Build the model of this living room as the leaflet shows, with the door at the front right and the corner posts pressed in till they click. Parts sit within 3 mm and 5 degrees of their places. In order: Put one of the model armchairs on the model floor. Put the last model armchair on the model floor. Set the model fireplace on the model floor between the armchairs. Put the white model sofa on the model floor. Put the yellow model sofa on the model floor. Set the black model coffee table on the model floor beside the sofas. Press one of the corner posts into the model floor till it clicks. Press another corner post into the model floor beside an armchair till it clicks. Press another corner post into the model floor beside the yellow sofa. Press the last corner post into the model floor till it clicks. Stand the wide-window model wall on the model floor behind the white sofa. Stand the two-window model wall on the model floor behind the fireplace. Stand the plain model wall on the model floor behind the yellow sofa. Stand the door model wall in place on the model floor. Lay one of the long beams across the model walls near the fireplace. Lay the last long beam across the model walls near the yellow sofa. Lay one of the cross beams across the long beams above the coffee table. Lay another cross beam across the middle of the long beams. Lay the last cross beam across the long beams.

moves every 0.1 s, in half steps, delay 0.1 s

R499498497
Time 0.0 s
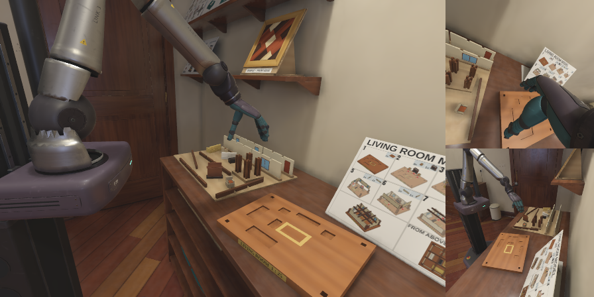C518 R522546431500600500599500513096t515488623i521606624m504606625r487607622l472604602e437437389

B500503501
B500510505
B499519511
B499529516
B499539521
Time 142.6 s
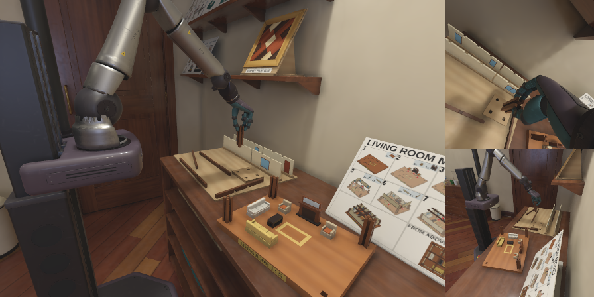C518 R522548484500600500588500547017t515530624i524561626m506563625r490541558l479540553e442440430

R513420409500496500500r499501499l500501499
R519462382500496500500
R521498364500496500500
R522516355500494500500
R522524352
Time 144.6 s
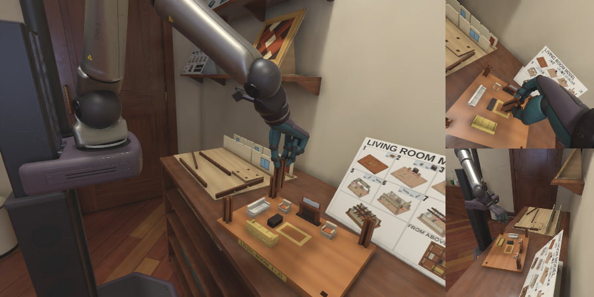C518 R540550379500600500581500559016t515530624i523561625m506563625r490542556l478542551e451444370

R521526351498494499500
R522526352
R522528352498494499500
R521530356
R526542370500496500500
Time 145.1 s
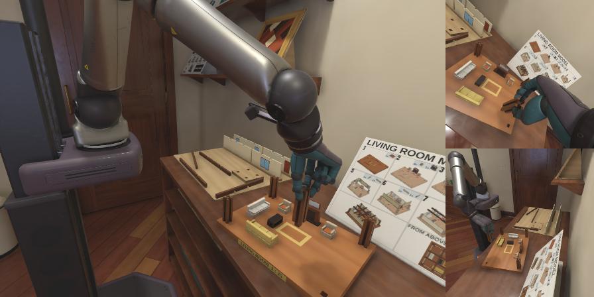C518 R545555353500600500579500561017t515530624i523561625m506563625r490542556l478542551e457455356

R530556394500496500500
R533574435
R535588474
R533590503
R527584514
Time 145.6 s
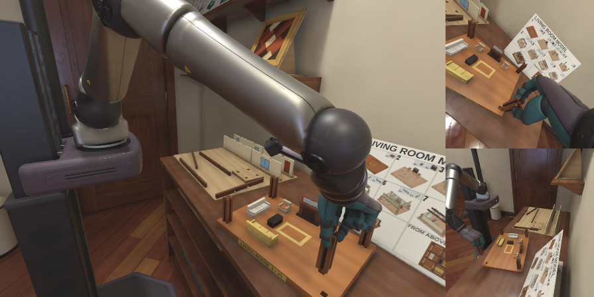C518 R552567331500600501577500563016t515530624i523561625m506563625r490542556l478542551e465472345

R517564514
R508544509
R502524504
R500512503
hold
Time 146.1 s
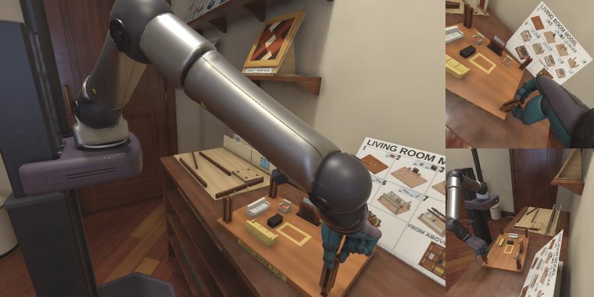C518 R556579333500600500577500563016t515530624i523561625m506563625r490542556l478542551e470480344

hold
hold
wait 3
R495498503
hold
hold
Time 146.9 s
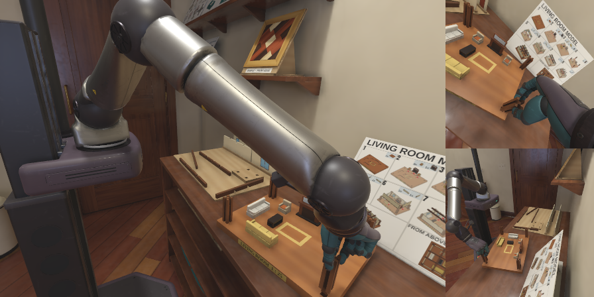C518 R556580333500600500577500563016t515530624i523561625m506563625r490542556l478542551e470480344

hold
hold
R499498502
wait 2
R499498502497506500500
R500500503496510502500
R500504503496510502500
R499508504
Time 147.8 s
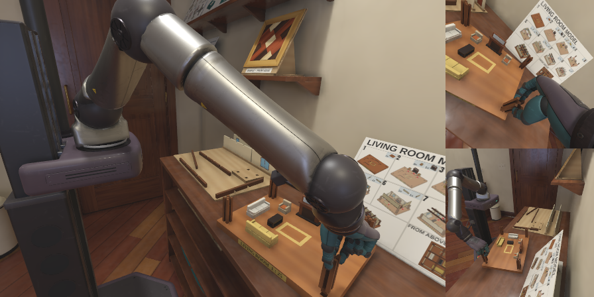C518 R556580334499600499579501561016t515530624i523561625m506563625r490542556l478542551e470479344

R499512502
R497514500
R497514500
R497512500
hold
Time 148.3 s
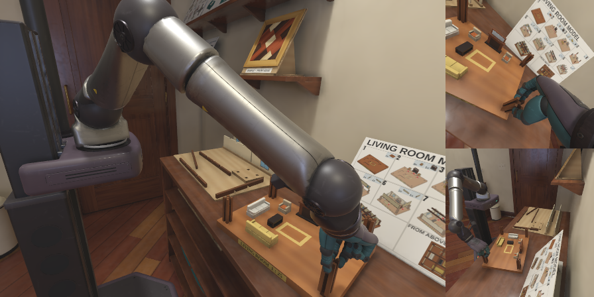C518 R556583334499600498580502559016t515530624i523561625m506563625r490542556l478542551e471480345

hold
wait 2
R499502502t502522493i499488496m500490496l500500501
R499506502t503531487i498483493m499485493
R499510502t504532487
R497512500t504532486i497482493m499484492l501500500
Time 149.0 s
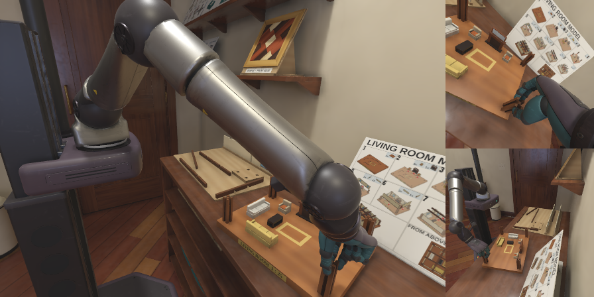C518 R556585334499600498580502559015t515531624i524561625m506562625r490542556l478542551e471481344

R497514500
R497516500
R497520500
R497522500
hold
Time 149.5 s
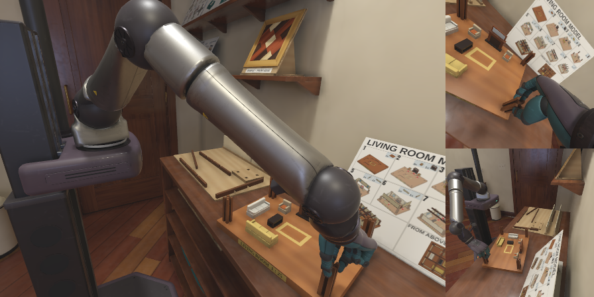C518 R556586334499600498580502559015t515531624i524560625m506562624r490542556l478542551e471482344

R497520500m500486494
Rt504533486i497484494
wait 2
R497508500500500500500
R497500500t502526491i497488496m499490496
R499498502t501509498i499496499m499496499
R499498502t500499500i500501500m500501500
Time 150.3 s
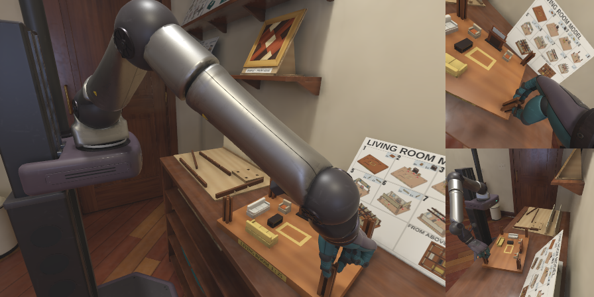C518 R556586333500600498581502559015t515531624i525560625m507561624r490542556l478542551e471482344

Rt500497500i500503500m500503500
R497496500t500496500i500505500m501505500
R497486500t500494499i500510499m500509500r500499502l501498502
R498468503t500501500i499500500m499498501r500498510l501497508
R498444509t500511498i498494499m499496499r500498509
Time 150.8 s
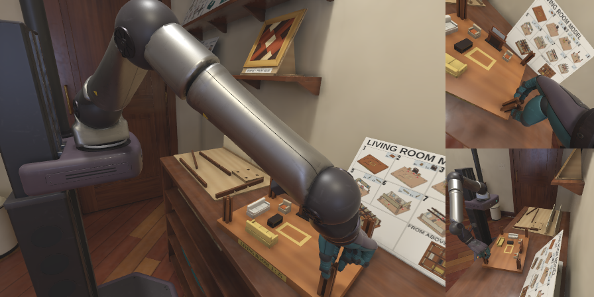C518 R556586333499600498580502559026t515525624i525566625m507567624r490542557l478541552e471482344

R498424519t500505500i499497500m499497500
R499430543i499500500m500499500r500500502
R501450570500502500500t501511497i499496499m500494499r500500499l500501499
R505472601t502524491i498488496m500488495r500500497l501500497
R506486625501504498500t500501500i500499500m500499500r500500501l500500501
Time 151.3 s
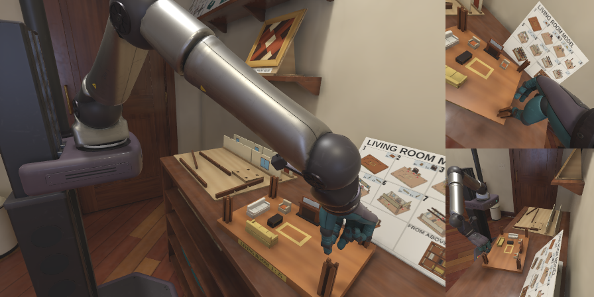C518 R557574339500600498581502559016t515532623i523563625m506563624r490540565l479539559e469473348

R507494640501504498500t500505499i500497500m500497500r500500499l500500499
R505498646t499486505i501506503m500506504r500500502l500500502
R506498647500504500500
R505498649500504500500i501504501
R507498650500506500500
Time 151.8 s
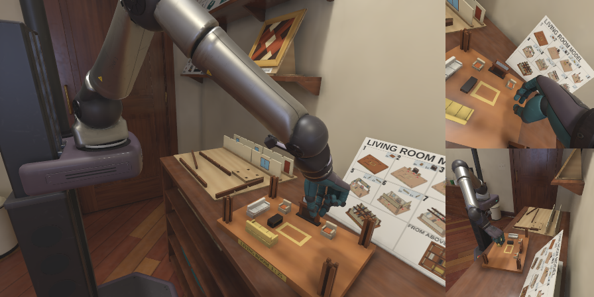C518 R558573365500600498582501557011t515535623i523561625m506561625r490540565l479539559e470465358

R505498649
R505498649501504498500
R506498647501504498500
R506498647
R508498649500504500500
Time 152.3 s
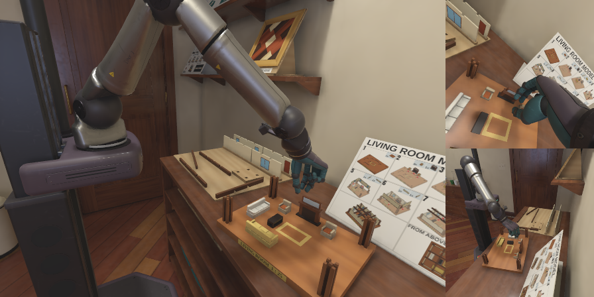C518 R560573394500600499584501554016t515531624i524562625m506562626r490540566l479539560e474461371

R508498649500504500500
R505498649500504500500
R505498649501504498500
R506498647501504498500
R506498647501504498500e509504631
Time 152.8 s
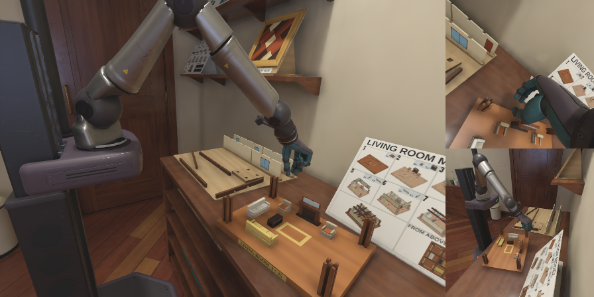C518 R561573423500600499585501552016t515531624i524562625m506562626r490540566l479539560e479459391

R508498649501504498500e502508639
R507498650501504498500e496514642
R506498647500504500500e490522639
R507498643500504500500
R506496637500504500500
